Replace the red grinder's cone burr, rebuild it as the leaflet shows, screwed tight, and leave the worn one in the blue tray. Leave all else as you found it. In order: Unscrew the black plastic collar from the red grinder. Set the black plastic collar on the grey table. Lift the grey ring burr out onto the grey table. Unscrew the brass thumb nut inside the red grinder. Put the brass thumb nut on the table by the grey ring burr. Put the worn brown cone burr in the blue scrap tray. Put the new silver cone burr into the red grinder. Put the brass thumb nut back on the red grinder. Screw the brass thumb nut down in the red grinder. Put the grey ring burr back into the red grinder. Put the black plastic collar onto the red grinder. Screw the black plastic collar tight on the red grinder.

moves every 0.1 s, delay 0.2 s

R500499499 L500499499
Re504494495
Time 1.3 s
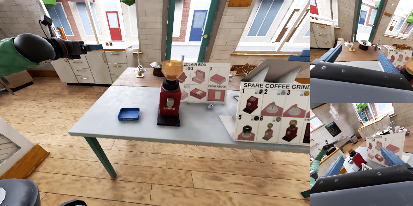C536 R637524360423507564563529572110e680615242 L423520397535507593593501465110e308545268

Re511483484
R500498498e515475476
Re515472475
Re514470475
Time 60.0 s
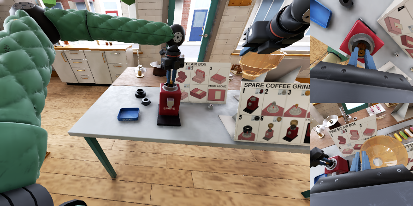C536 R584522357515560578598500481007e680547278 L523565386500600500589500546019e399499361

L499499499500444500500
L499499499500444500500e510480492
L499499499500444500500
L499499499500443500500e512479491
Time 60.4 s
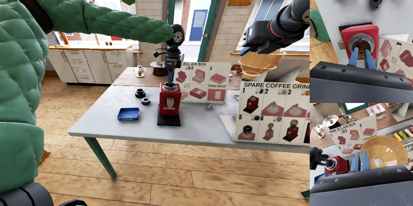C536 R584522357515560578598500481007e680547278 L523565386500600500531500595019e400491357

L499498499500443500500e513479490
L499498499500443500500e515478489
L499498499500445500500e515479490
L499498499500444500500e517478489
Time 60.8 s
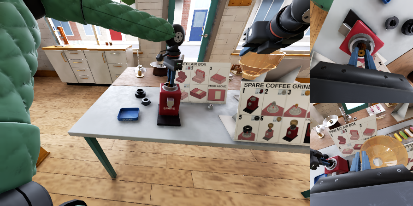C536 R584522357515560578598500481007e680547278 L523565386500600500453500588019e404481351

L499498499500445500500e518477488
L499498499500443500500e520477486
L499498499500444500500e522476485
L499498499500445500500e524477484
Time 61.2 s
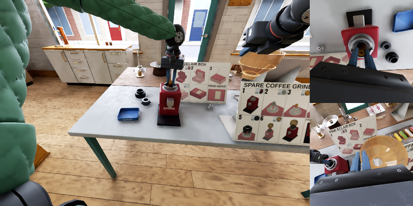C536 R584522357515560578598500481007e680547278 L523565386500600500404500529019e408471345

L499498499500444500500e526476483
L499498499500444500500e529476482
L499498499500444500500e531476481
L498498499500446500500
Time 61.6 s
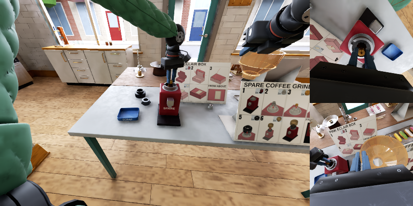C536 R584522358515560578598500481007e680547278 L523565386500600500412500452019e416460336

L498498499500450500500e520490492
L498498499500466500500
hold
L498498499500497500500
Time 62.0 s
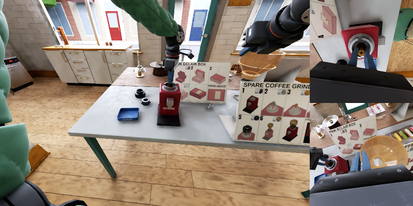C536 R584522358515560578598500481007e679547279 L522565386500600500468500405019e425450328

hold
hold
L499498499500501500513
hold
hold
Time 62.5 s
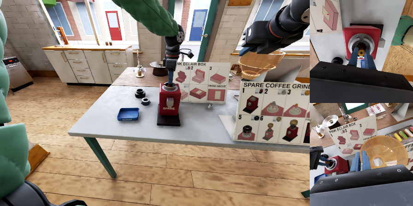C536 R584522357515560578598500481007e679547279 L522565386501600500474500404019e426450327

hold
L499499499500501500500
L499500499500517500500e489519521
L498499499500537500500e471537537
